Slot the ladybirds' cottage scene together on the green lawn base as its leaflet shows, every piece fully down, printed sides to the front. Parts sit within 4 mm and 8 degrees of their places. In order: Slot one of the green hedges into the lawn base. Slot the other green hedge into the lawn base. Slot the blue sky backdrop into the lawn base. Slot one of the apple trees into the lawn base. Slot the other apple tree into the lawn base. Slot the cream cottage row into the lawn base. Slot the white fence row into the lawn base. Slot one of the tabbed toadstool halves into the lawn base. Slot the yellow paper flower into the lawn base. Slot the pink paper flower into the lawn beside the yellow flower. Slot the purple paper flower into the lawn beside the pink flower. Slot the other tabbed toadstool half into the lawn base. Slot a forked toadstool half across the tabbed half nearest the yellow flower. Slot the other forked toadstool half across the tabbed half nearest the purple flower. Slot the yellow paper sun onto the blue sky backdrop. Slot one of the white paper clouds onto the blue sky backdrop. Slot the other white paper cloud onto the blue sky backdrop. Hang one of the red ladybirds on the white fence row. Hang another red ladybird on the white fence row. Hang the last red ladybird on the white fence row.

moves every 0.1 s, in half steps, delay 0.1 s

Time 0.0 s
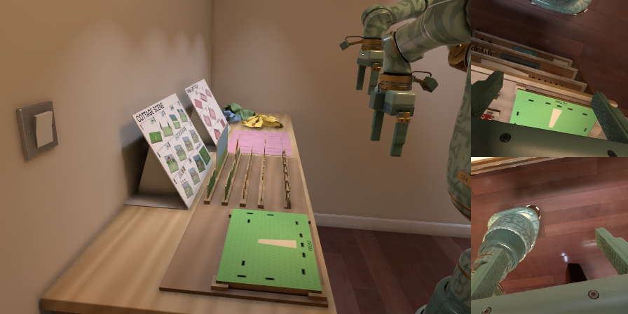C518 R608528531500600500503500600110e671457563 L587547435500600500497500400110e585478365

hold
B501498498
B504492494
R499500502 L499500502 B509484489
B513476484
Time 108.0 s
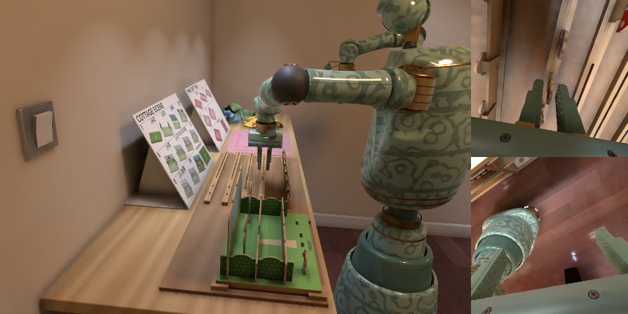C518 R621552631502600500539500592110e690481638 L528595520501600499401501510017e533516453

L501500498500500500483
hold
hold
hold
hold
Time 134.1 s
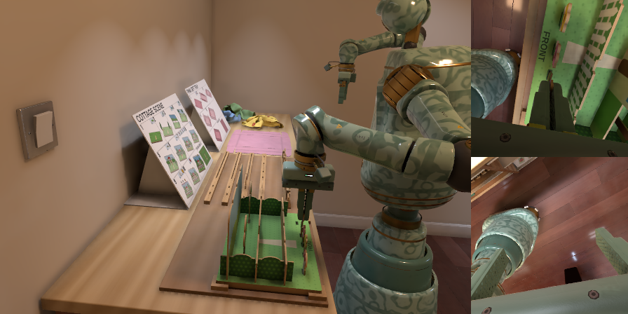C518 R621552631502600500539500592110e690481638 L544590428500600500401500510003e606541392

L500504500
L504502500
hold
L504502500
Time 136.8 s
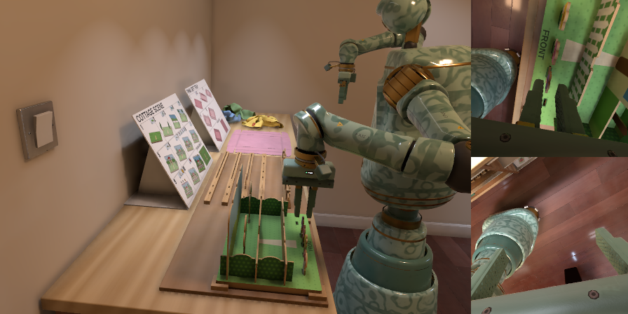C518 R621552631502600500539500592110e690481638 L544587429499600500401500510017e606542392

L475460559e431454499
L464474578e411440505
L458486588e399422513
L456500592
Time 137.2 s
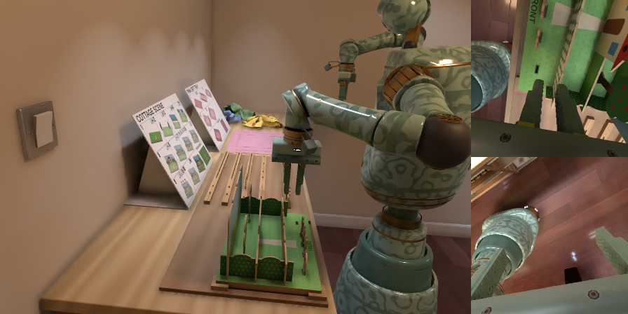C518 R621552631502600500539500592110e690481638 L538579442500600499401500510017e591530391

L456506597
L456508597
L457510595
L455508594
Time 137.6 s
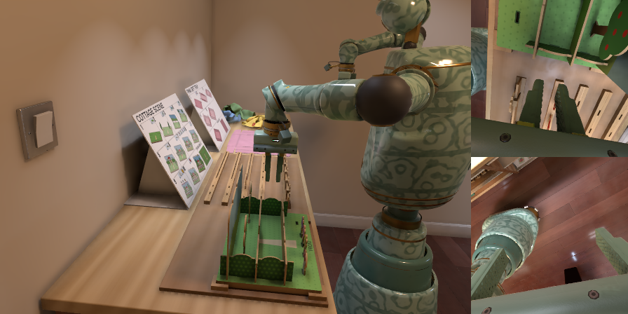C518 R621552631502600500539500592110e690481638 L528581463501600499401501510017e567515401

L455508594
L456512592
L457514590
L463516580
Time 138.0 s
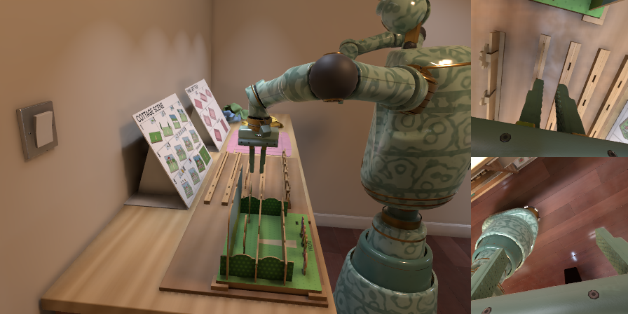C518 R621552631502600500539500592110e690481638 L519584484501600499401501510017e549508420

L470516565
L480518541
L489516521e489498526
L494510508e495498511
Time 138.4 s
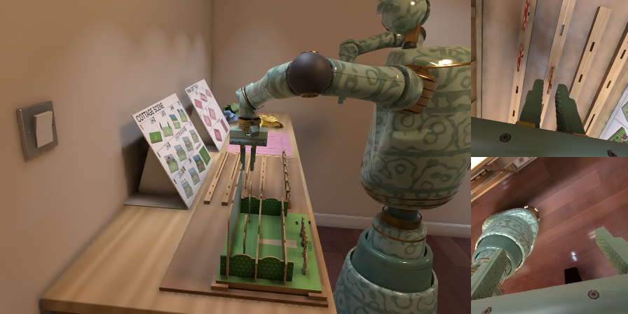C518 R621553631502600500539500592110e690481638 L513588496501600499401501510017e540508434

hold
hold
hold
L501506498
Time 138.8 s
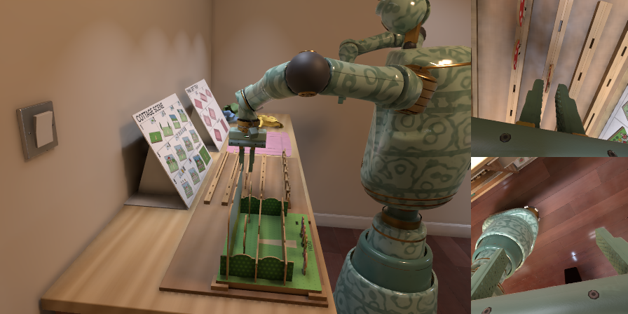C518 R621552631502600500539500592110e690481638 L513588497501600500401501510017e539508436

L501516498
L500524500
L500530500
L500524500
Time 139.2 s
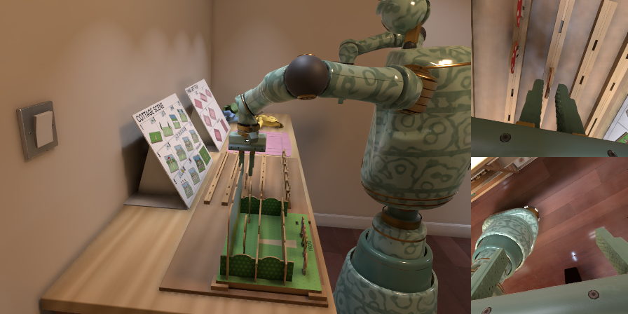C518 R621552631502600500539500592110e690481638 L513593497501600500401501510017e539509436

L500516500
hold
L503502499
hold
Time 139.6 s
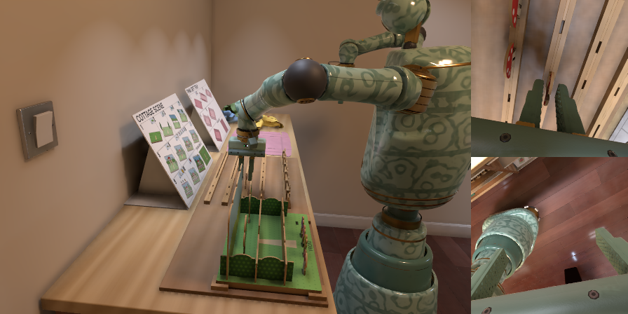C518 R621552631502600499539500592110e690481638 L513596497500600500401501510017e538511437

hold
L500498500500500500483
hold
hold
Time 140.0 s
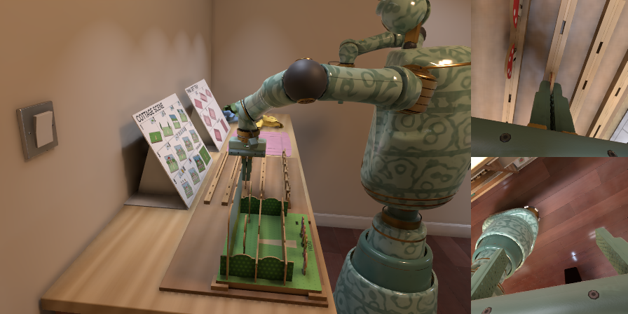C518 R621552631502600500539500592110e690481638 L513596497501600500401501510002e538512437

hold
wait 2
L500488500
L501472498
L502452496
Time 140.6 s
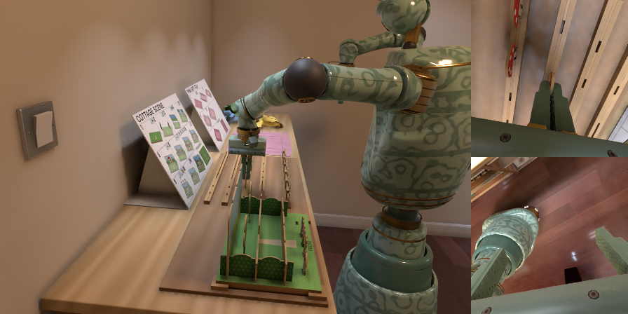C518 R621552631502600499539500592110e690481638 L513594497500600500401500510002e539511436

L506440492
L518438473
L529442452
L541454430
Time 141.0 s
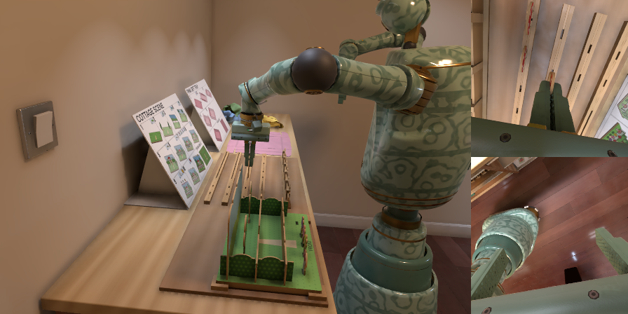C518 R621553631502600499539500592110e690481638 L515581492500600500401500510002e542506431

L549468416
L552478409
L554486410
L556490411
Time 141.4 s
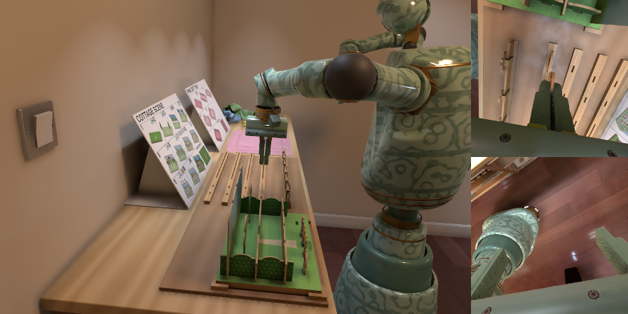C518 R621552631502600499539500592110e690481638 L525574474499600501401499510002e555507413

L555492408
L555498406
L554508410
L547522420
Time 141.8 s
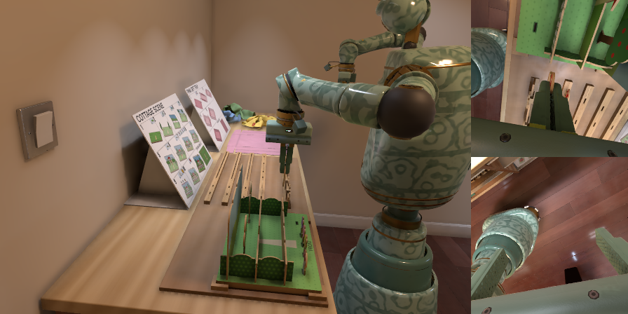C518 R621552631502600499539500592110e690481638 L537573455499600501401499510002e575519396

L539536434
L524548458
L511556481
L503546493
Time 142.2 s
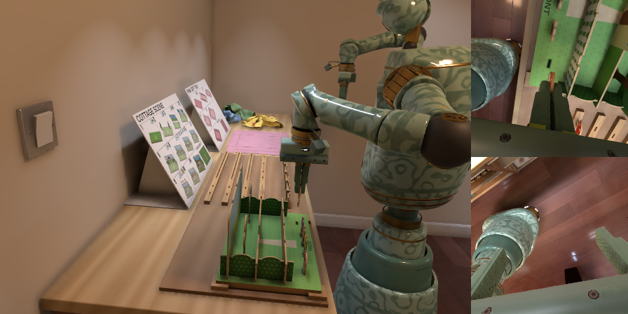C518 R622552631502600499539500592110e690481638 L544582443500600500401500510002e593530391

L501530498
L501514498
hold
L502500501
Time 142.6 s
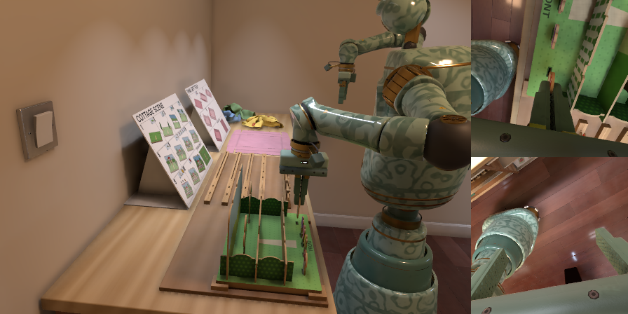C518 R621552631502600500539500592110e690481638 L544588442500600500401500510002e594531391

hold
hold
hold
L498512499
L498522499e493490501
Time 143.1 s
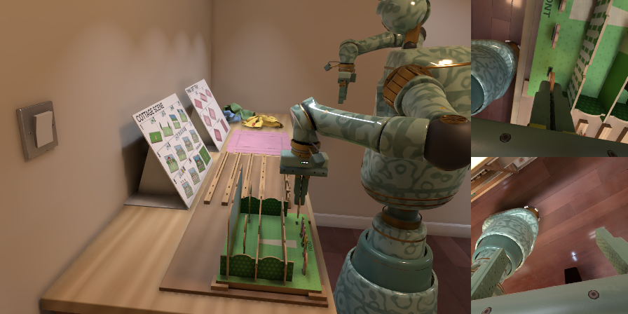C518 R621552631502600500539500592110e690481638 L544588443500600500401500510002e594531391

L498518499e494484499
L498508499e496488500
L503504499e500494500
Le500494500
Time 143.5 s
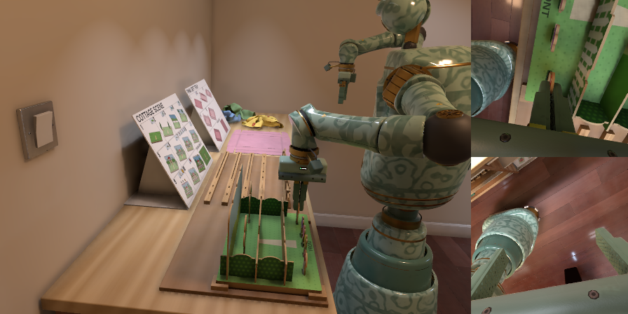C518 R621552631502600500539500592110e690481638 L544591442500600500401500510002e593528391

L504502500
hold
hold
L500502500
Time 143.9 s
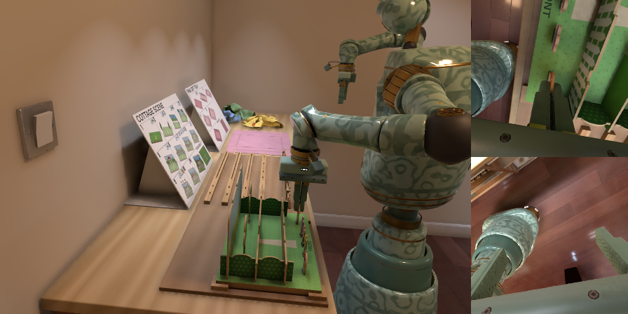C518 R621552631502600499539500592110e690481638 L545592442500600500401500510002e593528390

L498502499
hold
hold
hold
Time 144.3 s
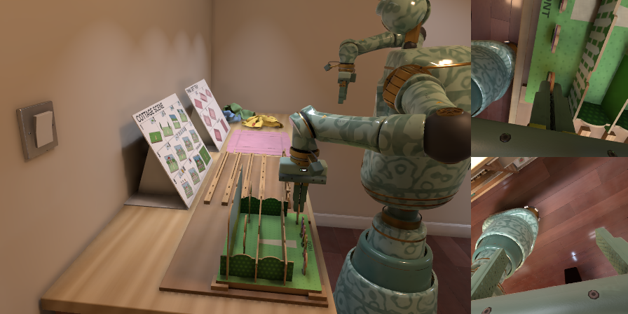C518 R621552631502600500539500592110e690481638 L544592442500600500401500510002e593527391

L500506500
L500512500
L500510500e496490498
L502506501e496488500
